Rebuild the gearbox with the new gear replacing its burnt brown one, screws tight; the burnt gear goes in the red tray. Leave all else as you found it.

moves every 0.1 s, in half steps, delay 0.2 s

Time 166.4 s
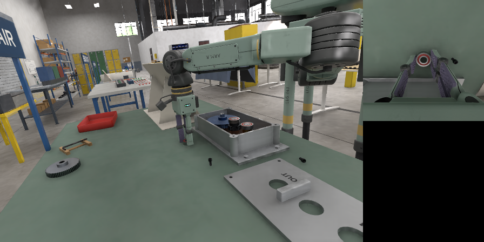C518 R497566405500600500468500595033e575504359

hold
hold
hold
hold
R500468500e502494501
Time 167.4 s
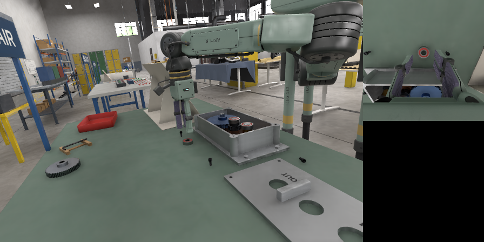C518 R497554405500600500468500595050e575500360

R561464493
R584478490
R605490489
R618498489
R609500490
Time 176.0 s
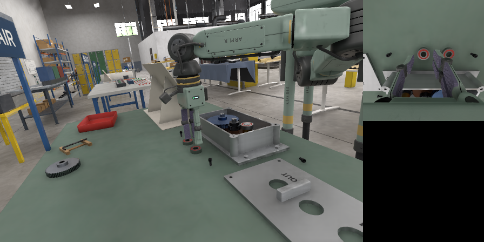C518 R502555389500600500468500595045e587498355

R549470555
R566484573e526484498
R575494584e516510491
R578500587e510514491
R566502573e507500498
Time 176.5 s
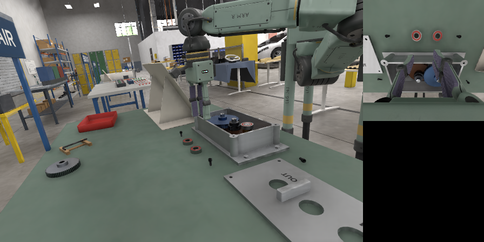C518 R513542400499600500468500595045e591491356

R554506558e506492502
R534526537e500502500
R515546518e496516494
R503546505
R499534502
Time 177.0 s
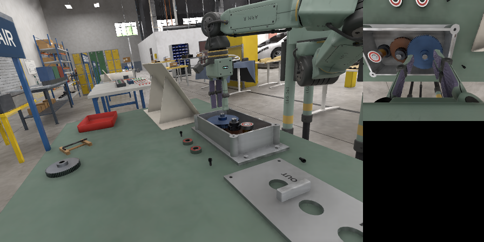C518 R528543417499600499468500595045e594492355

R500520500
R500510500
hold
hold
hold
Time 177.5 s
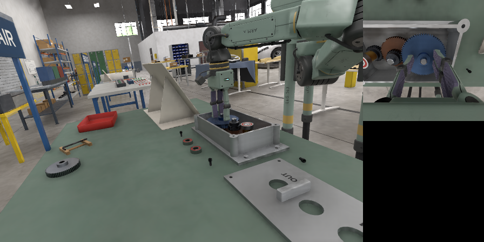C518 R529552418500600500468500595045e593495354

R500500500500500500460
R500500500500500500460
R500500500500500500460
R500500500500500500460
R500500500500500500465
hold
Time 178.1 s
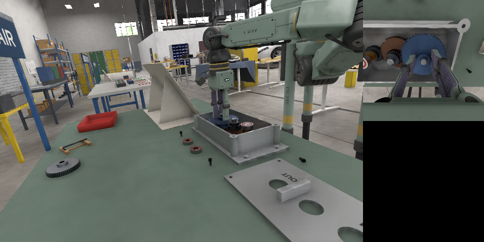C518 R529553418500600500468500595031e593495354

hold
hold
hold
hold
R500470500
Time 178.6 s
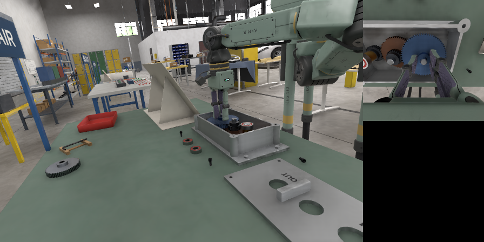C518 R529553418500600500468500595028e593495354

R498444499
R491432497
R477440494
R441452487
R410472480
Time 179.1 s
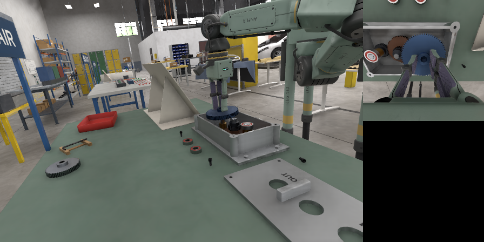C518 R528543418500600500468500595028e593492355

R391488474
R381494471
R377494471
R384494474e423520540
R394500475e430522540
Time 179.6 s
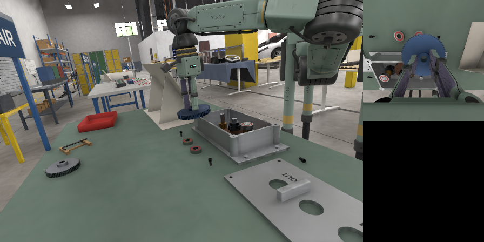C518 R504539412501600501468500595028e578491362

R410510478e443518538
R428524482
R441538487
R458556492
R472566495
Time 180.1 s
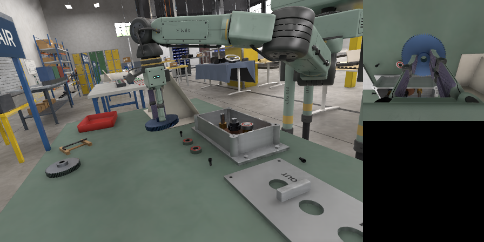C518 R476544405501600500468500595028e560497372

R487562496
R496550499
R500528500
R502514501500498500517
hold
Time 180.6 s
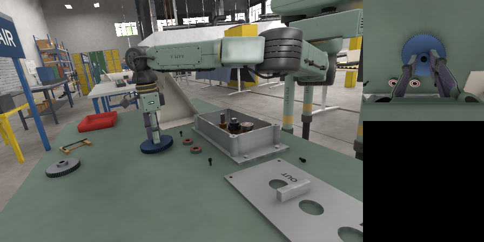C518 R471561404500600500468500595028e556506373

hold
hold
hold
hold
hold
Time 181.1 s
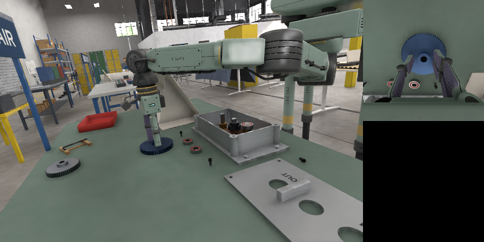C518 R471562404500600500467500594045e556507373

hold
R504476501
R513452500
R528444499
R541450497
R558456496
R573464495
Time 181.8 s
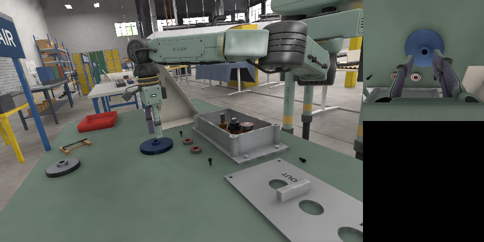C518 R474554404500600500467500594045e558502372

R590474495
R601484494
R611490495
R620496494
R620500494
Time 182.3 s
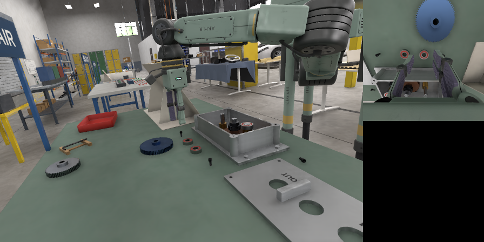C518 R495545403499600500467500594045e575496362

R618500495
R605500495
R583504496e570510481
R558518498e545518486
R534530499
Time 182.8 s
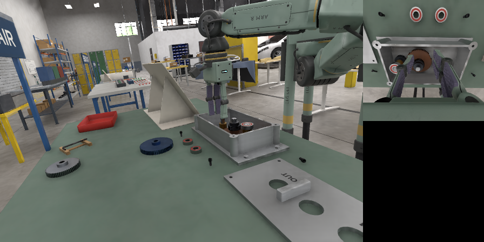C518 R524545402499600500467500594045e602494352

R515534499
R503528499
R500518500
R500508500
R500502500
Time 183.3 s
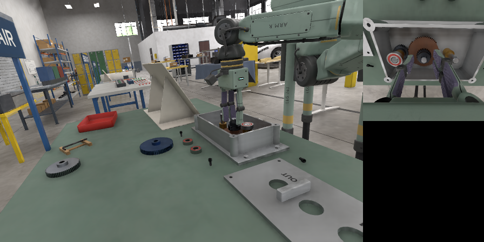C518 R535551401500600500467500594045e609498349

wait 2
R500500500500500500460
R500500500500500500460
R500500500500500500460
R500500500500500500460
hold
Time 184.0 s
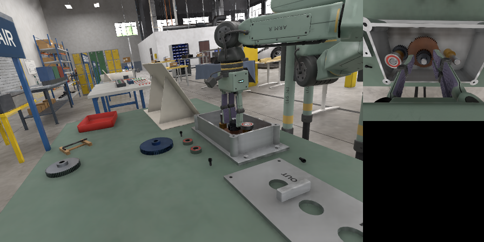C518 R535552401500600500467500594040e609499349

hold
hold
hold
hold
hold
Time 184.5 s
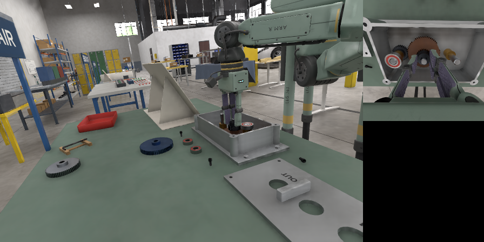C518 R535552401500600500467500594028e609499349

R500472500
R496444499
R487444494
R470460482
R439476461
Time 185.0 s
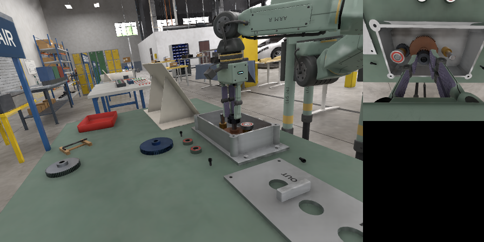C518 R535547401500600500467500594027e609496350

R414492448
R398500438
R395502435
R408506442
R420510450497502503500
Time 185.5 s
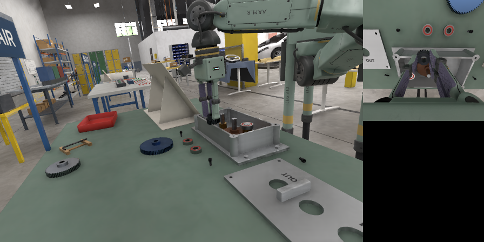C518 R514541388501600501467500594027e598495353

R430524457
R444540466
R460558474
R472568482
R486566491
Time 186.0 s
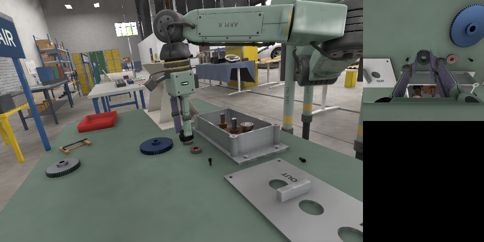C518 R495548377500600500468500595027e583499356

R496556499e499534491
R500536500
R500516500500500500517
hold
hold
